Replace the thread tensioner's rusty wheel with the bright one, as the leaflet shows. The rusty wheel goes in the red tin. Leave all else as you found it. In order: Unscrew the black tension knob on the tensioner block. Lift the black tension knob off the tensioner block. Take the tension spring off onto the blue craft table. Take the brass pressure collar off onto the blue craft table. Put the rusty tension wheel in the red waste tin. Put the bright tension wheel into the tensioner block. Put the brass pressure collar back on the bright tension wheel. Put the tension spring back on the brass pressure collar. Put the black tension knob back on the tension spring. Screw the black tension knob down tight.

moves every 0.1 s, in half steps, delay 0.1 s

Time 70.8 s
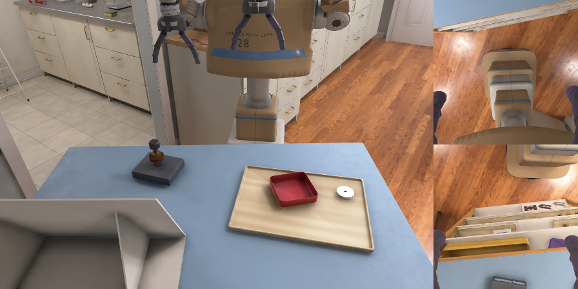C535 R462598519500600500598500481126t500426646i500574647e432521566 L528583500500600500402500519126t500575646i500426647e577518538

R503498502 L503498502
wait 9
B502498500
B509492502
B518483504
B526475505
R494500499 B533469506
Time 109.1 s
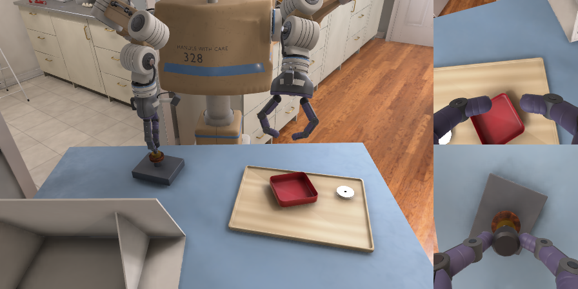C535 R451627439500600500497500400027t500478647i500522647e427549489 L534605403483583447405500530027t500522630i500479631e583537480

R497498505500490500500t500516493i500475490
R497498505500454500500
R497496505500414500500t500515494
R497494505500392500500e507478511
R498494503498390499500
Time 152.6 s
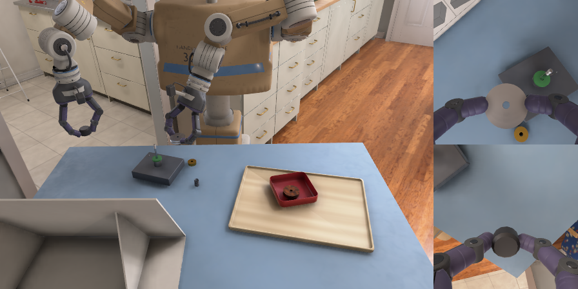C535 R405616441500600500416500445022t500480645i500519646e404537499 L462623435456583466439500579034t500526630i500476629e543549473

L440500518500526500500t500488494i500518492
L465504512500516500500t500486494i500519492
L482512506501508503500t500487495i500517494
L492522505t500491497i500511497
L498514503t500493497i500509498
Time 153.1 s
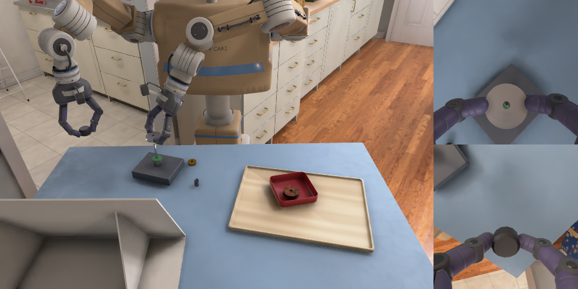C535 R405616441500600500416500445022t500480645i500519646e404537499 L449626438451583475454500589034t500526630i500476630e535553474

hold
L502498504
hold
hold
hold
L506498501
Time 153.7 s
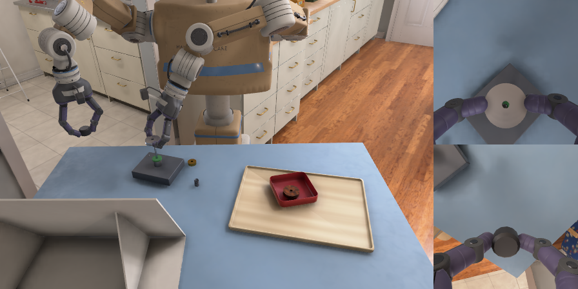C535 R405616441500600500416500445022t500480645i500519646e404537499 L449627438450583475454500589034t500526630i500475631e535554474

hold
L506498501
hold
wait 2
L503500502
L503506502
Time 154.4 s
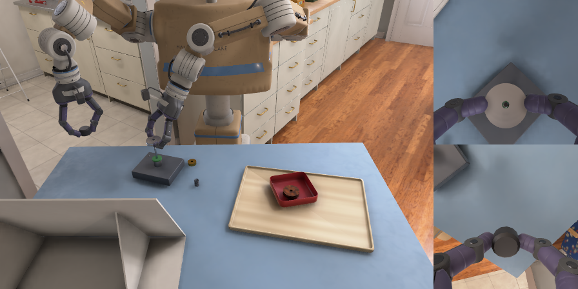C535 R405616441500600500416500445022t500480645i500519646e404537499 L450628438450583475454500589034t500526630i500475631e536554473

L503510502
L501512503
L501520503
L503530502
L503536502
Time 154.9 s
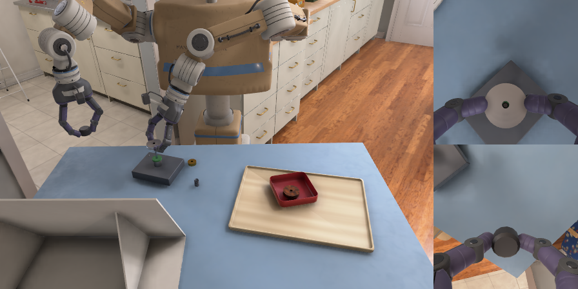C535 R405616441500600500416500445022t500480645i500519646e404537499 L449632438450583475454500589034t500526630i500475631e535558472

L503536502
L502530504
L503520502
L503508502
hold
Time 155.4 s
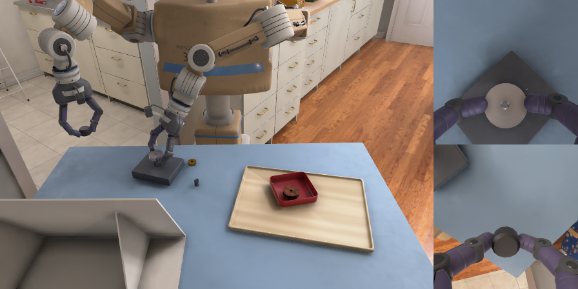C535 R405616441500600500416500445022t500480645i500519646e404537499 L450641438450583475454500589034t500526630i500475631e534562471

hold
Lt500495498i500508497
Lt500498499i500503499
Lt500501500i500499500
Lt500503500i500497500
Lt500505500i500495500
L502492504t500507501i500493500
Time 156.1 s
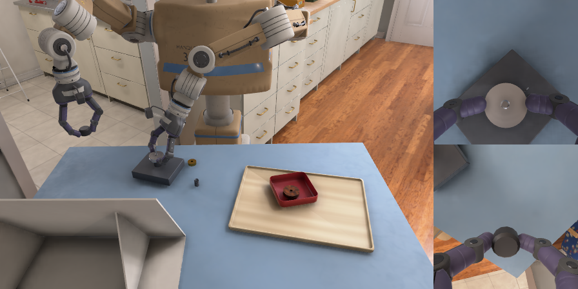C535 R405616441500600500416500445022t500480645i500519646e404537499 L450641438450583475454500589039t500528630i500473631e534562471

L502474504t500505500i500495500
L503454502t500502500
L503438502
L509434505
L531448514
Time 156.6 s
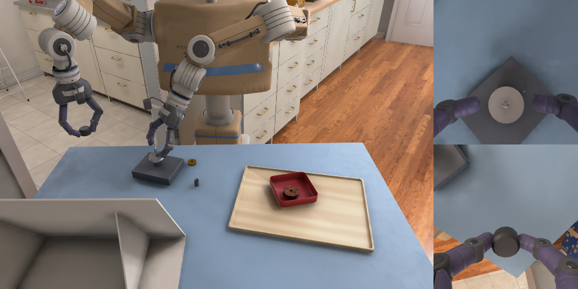C535 R405616441500600500416500445022t500480645i500519646e404537499 L450631438450583474454500589050t500533630i500467631e536555473

L558468523
L582492531
L593508535
L579528531
L560546525
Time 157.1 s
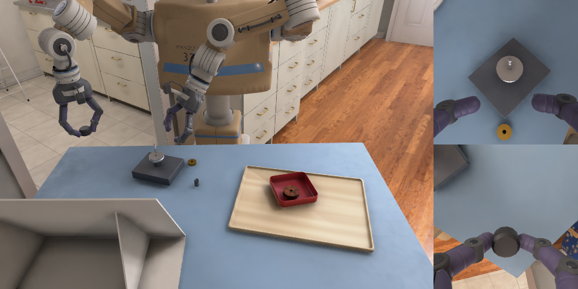C535 R405616441500600500416500445022t500480645i500519646e404537499 L467627445450582474454500589050t500533630i500467631e555550470

L536562517
L520568510
L509558505
L505542503
L502520504
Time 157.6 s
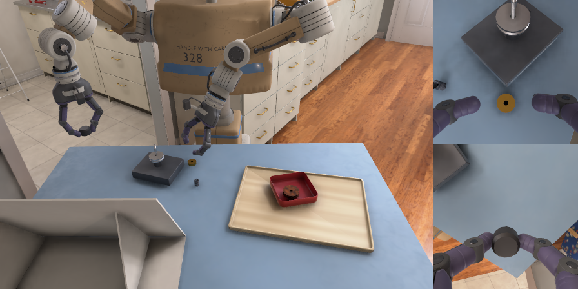C535 R405616441500600500416500445022t500480645i500519646e404537499 L474643447450583475454499589050t500533630i500467631e558559466

hold
hold
hold
L502498501
L502500501t500495500i500506500
L502514501
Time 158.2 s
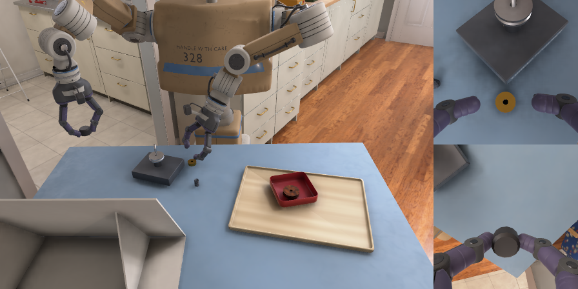C535 R405616441500600500416500445022t500480645i500519646e404537499 L474645447450583475454500589048t500533630i500468631e558560466

L500528500
L500534500t500497499i500501499
L499532502t500498500i500501500
L501524503
L501516503i500501500
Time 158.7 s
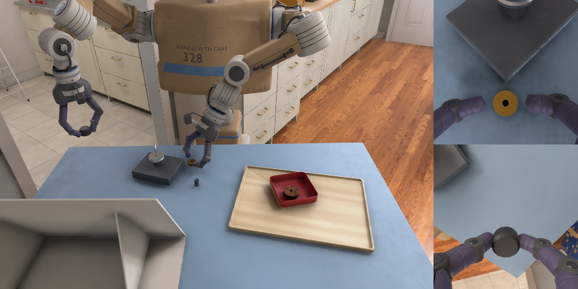C535 R405616441500600500416500445022t500480645i500519646e404537499 L474653447450583475454499589038t500527630i500473631e556566465

hold
hold
Lt500496500i500505500
hold
Lt500496500
Lt500497500i500505500
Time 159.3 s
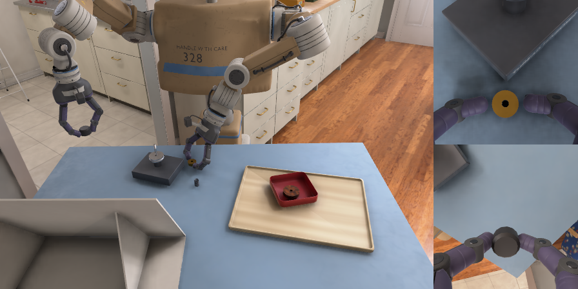C535 R405616441500600500416500445022t500480645i500519646e404537499 L473654447450583474454500589030t500524630i500477630e556567465

hold
Lt500498500i500504500
Lt500497500i500504500
Li500504500
Lt500500499i500503499
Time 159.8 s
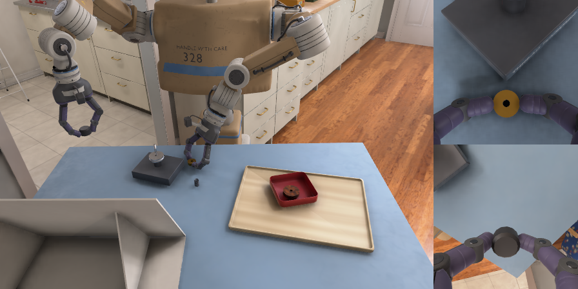C535 R405616441500600500416500445022t500480645i500519646e404537499 L473654447450583475454500589023t500521630i500481630e556567465

Lt500495497i500510495
Lt500490494i500517490
Lt500492496i500513493
Lt500495499i500508497
L503488502
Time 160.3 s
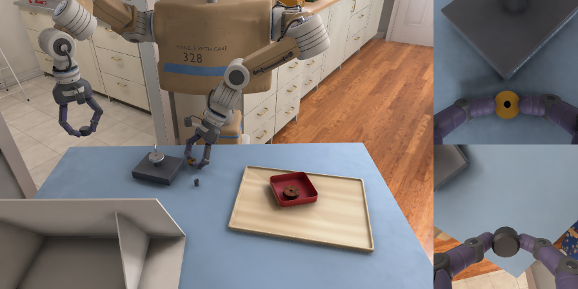C535 R405616441500600500416500445022t500480645i500519646e404537499 L474654447450583475454500589020t500520628i500483629e556567465

L503476502
L502462501
L499448502
L501426503
L497402501
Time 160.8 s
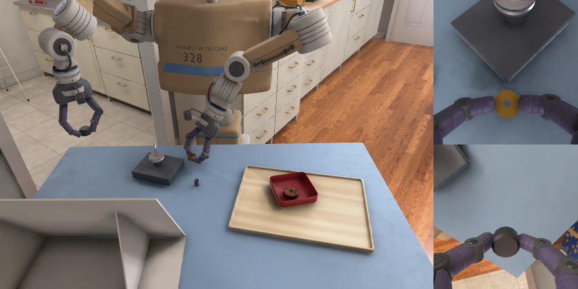C535 R405616441500600500416500445022t500480645i500519646e404537499 L474645447450583475454499589020t500520629i500483630e558560466

L483396494t500494497i500510495
L461404488t500493497i500512494
L430436476t500494497i500510495
L412466468t500495498i500509496
L415490470i500510495
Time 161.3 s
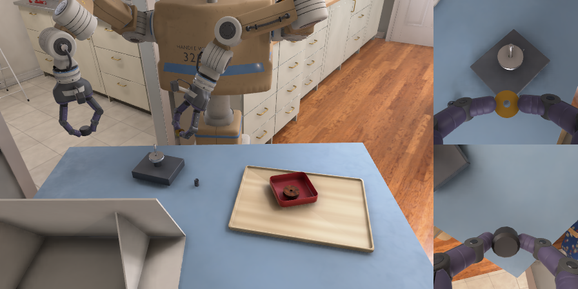C535 R405616441500600500416500445022t500480645i500519646e404537499 L463624443450583475454499589020t500519629i500483630e547550471

L432500478t500493497i500512494
L461514488497500501500t500492497i500514493
L483522494t500491496i500516492
L497514498t500492496i500514492
L502506501t500496498i500509495
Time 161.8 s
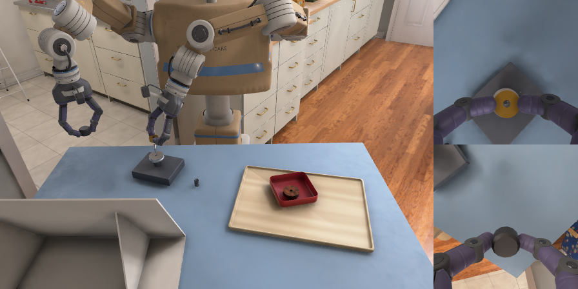C535 R405616441500600500416500445022t500480645i500519646e404537499 L450627438451583475454500589019t500519629i500483630e536554473

hold
hold
L504500500
L505504499
L504508500
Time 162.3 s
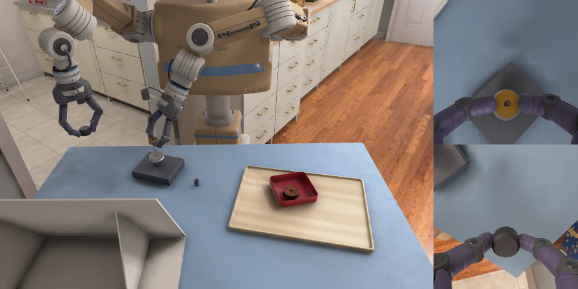C535 R405616441500600500416500445022t500480645i500519646e404537499 L450628438450583474454500589020t500520629i500483630e536555473

L503510502
L502514504
L502520504
L503528502
L503532502
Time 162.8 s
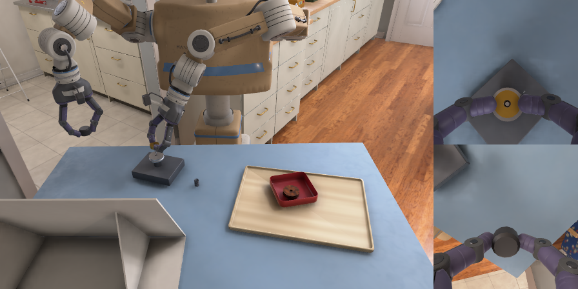C535 R405616441500600500416500445022t500480645i500519646e404537499 L450633438450583474454500589020t500520629i500483630e535558472

L503528502
L502516501
hold
hold
hold
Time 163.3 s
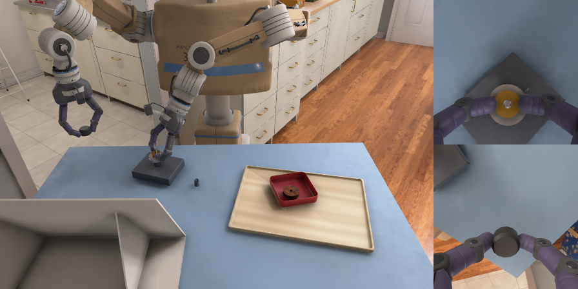C535 R405616441500600500416500445022t500480645i500519646e404537499 L450638438450583474454500589020t500520629i500484630e535561471

Lt500497499i500504498
Lt500499500i500501500
Lt500502500i500498500
Lt500504500i500496500
Lt500509501i500491499
L502492504t500507500i500491500
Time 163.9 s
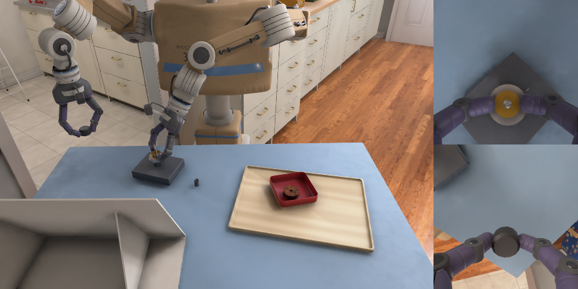C535 R405616441500600500416500445022t500480645i500519646e404537499 L450638438450583474454500589026t500523630i500481630e535561471

L502474504t500503500i500494500
L503454502
L510440499
L519442495t500499500
L545460480
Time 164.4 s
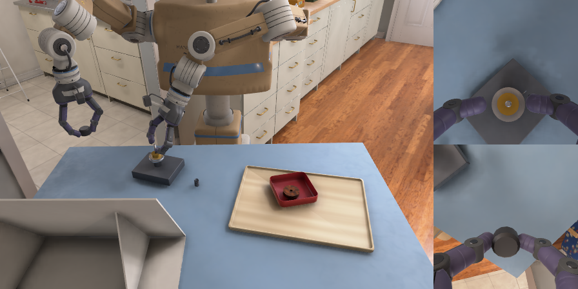C535 R405616441500600500416500445022t500480645i500519646e404537499 L451629437450583474454500589037t500528630i500473630e537554473

L571482464
L587500457
L591506454
L583518459
L570532465
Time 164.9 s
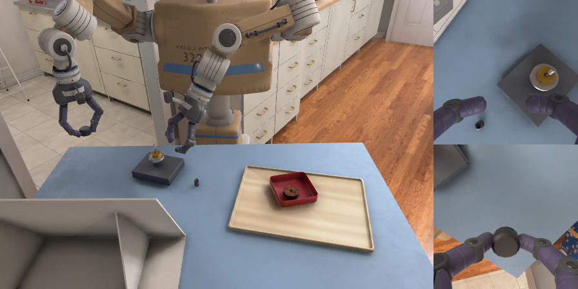C535 R405616441500600500416500445022t500480645i500519646e404537499 L470627427450583474454500589037t500527630i500473630e555554468

L551548477
L532558486
L515554495
L505542499
L501520503
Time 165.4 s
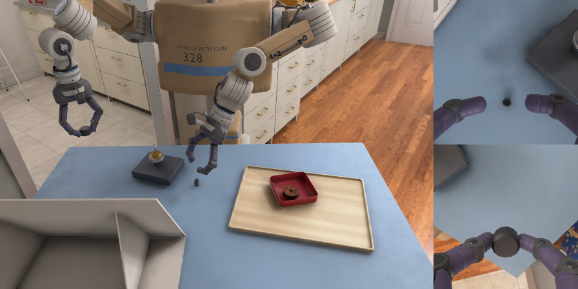C535 R405616441500600500416500445022t500480645i500519646e404537499 L479640422450583475454500589037t500527630i500473630e560562466

L502504504
L502498504
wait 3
L501498503
hold
hold
L501496503
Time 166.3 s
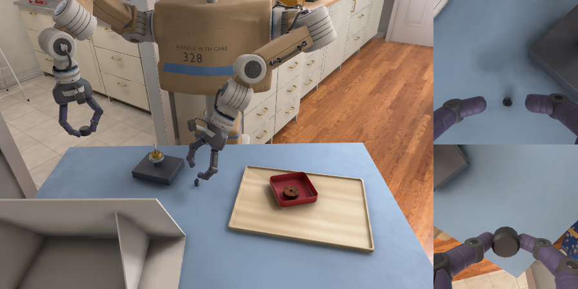C535 R405616441500600500416500445022t500480645i500519646e404537499 L479642422450583474454500589037t500527630i500473630e560563466

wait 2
L498516503t500495500i500505500
L497534505
L498542503
L499538502t500498500i500503500
L501528503t500500499i500504498
